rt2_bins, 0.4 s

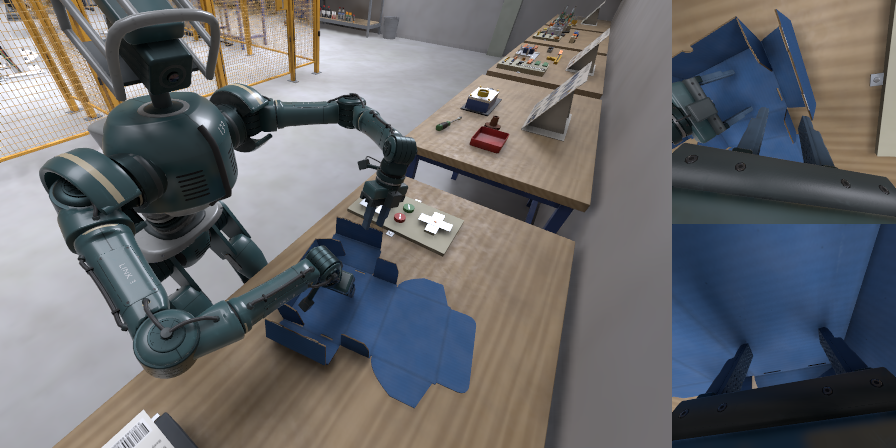R 445 24 18, -1 42 -91, -100 -3 0, 84. L 486 161 160, -11 -18 -98, 54 81 -21, 39. Base. Camera 632 -442 697, -29 69 -67, 90 43 5

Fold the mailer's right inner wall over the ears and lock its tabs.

0 128 128 128 128 128 128 60 156 116 122 134 124 31 41 128 128 128
